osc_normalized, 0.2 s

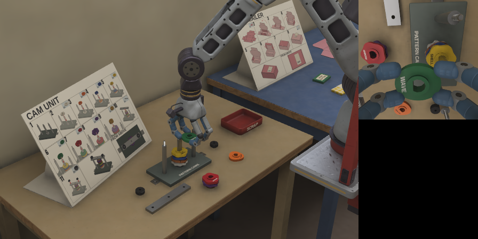R 648 373 901, 0 0 -100, 100 1 0, 34, tips 18 -25 130, 18 25 130, -18 24 130, -18 -24 130. Base. Camera -291 1374 1746, 61 -62 -49, -71 -70 1

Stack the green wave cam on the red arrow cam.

[-0.262, -0.017, -0.117, 0.000, 0.000, 0.000, 0.69, 0.000, 0.000, 0.000, 0.000, 0.000, 0.000, 0.000, 0.000, 0.000, 0.000, 0.000, 0.000, 0.000, 0.000, 0.000]
